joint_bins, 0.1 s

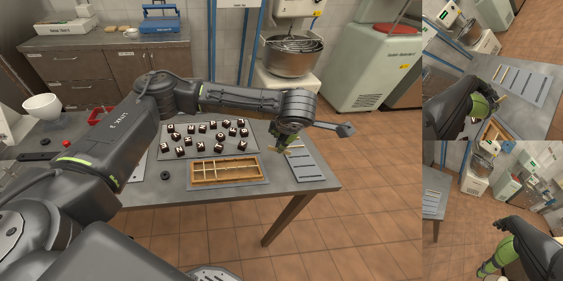R joints 143 78 -97 102 95 -98 24, 391 -411 348, 0 0 -100, 100 0 0, 96, tips 15 -12 123, 21 106 124, 4 106 125, -13 107 122, -28 104 102. L joints 89 18 -88 98 56 -88 81, 512 1 78, -7 2 -100, -100 -3 7, 0, tips 15 -39 124, 24 -54 125, 6 -53 125, -10 -42 57, -21 -41 52. Torso joints 400. Base. Head 27 47. Camera 94 34 490, 61 31 -73, 45 -89 0

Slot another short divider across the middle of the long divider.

128 128 128 128 128 128 128 255 128 128 128 128 128 128 128 128 128 128 128 128 128 128 128 128 144 129 142 137 138 100 0 128 128 128 128 128 128 128 128 128 128 128 128 128 127 127 128 128 128 128 128 128
